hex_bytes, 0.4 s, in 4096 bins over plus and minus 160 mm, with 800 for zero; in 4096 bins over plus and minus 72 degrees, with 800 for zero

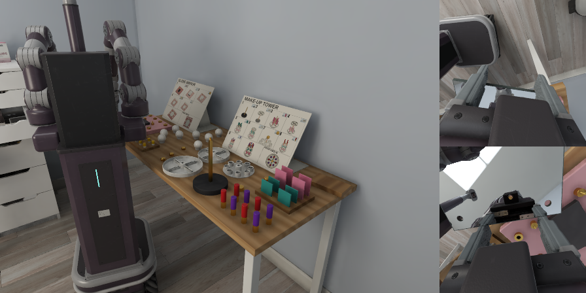R -598 479 1517, -8 100 -1, -8 0 100, 80. L -825 475 1500, 8 100 1, -8 0 100, 80. Base. Camera 600, 0 40 92, 100 -1 0

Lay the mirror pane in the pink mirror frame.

80080080080080080026280080080080080080026286C814802
